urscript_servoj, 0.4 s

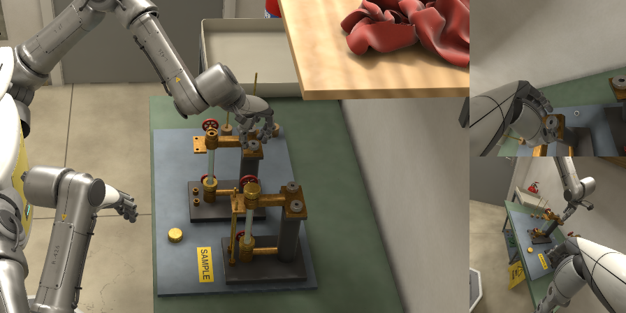R joints 44 89 14 131 -63 93 -153, 313 -260 297, 0 0 -100, 79 61 0, 104, tips 9 -10 133, 25 112 135, 7 113 135, -11 113 131. L joints 136 34 -118 96 102 -66 106, 684 15 263, 0 -1 -100, -88 -47 1, 33, tips 15 -26 134, 25 -75 135, 7 -75 135, -11 -44 71. Torso joints 628. Base. Camera 385 -1308 1472, 14 72 -68, 99 -14 5
servoj([0.7618, 1.5576, 0.2499, 2.2949, -1.1011, 1.6202, -2.6681]) # right
rq_move(0) # right
set_thumb([0.009, -0.010, 0.133]) # right
set_index([0.025, 0.112, 0.135]) # right
set_middle([0.007, 0.113, 0.135]) # right
set_ring([-0.011, 0.113, 0.131]) # right
servoj([2.3782, 0.5857, -2.0660, 1.6728, 1.7795, -1.1533, 1.8546]) # left
rq_move(174) # left
set_thumb([0.015, -0.026, 0.134]) # left
set_index([0.025, -0.075, 0.135]) # left
set_middle([0.007, -0.075, 0.135]) # left
set_ring([-0.011, -0.044, 0.071]) # left
set_torso([0.628])
set_base([0.000, 0.000, 0.0000])

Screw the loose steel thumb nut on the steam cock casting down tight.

servoj([0.7637, 1.5584, 0.2479, 2.2963, -1.1007, 1.6174, -2.6662]) # right
servoj([2.3465, 0.3369, -2.1087, 1.3011, 2.0991, -1.5643, 2.2454]) # left
set_ring([-0.011, -0.044, 0.070]) # left
set_base([0.000, 0.000, 0.0001])
